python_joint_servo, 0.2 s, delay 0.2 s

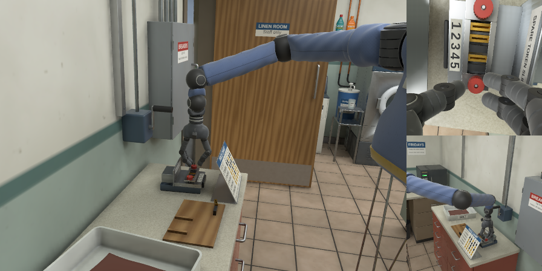R joints 83 70 -101 94 -72 -4 121, 680 -611 98, 1 0 -100, 99 -12 1, 22, tips 0 -24 176, 15 21 177, -15 22 178. Torso joints 900. Camera 676 745 650, -2 -95 -30, -100 1 3
arm.servo_j([1.447, 1.222, -1.760, 1.649, -1.261, -0.074, 2.114])
arm.gripper.move(0.022)
arm.move_thumb(0.000, -0.024, 0.176)
arm.move_index(0.015, 0.021, 0.177)
arm.move_middle(-0.015, 0.022, 0.178)
torso.move(0.900)

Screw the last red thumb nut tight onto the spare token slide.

arm.servo_j([1.478, 1.224, -1.798, 1.649, -1.248, -0.067, 1.327])
arm.gripper.move(0.024)
arm.move_index(0.015, 0.023, 0.177)
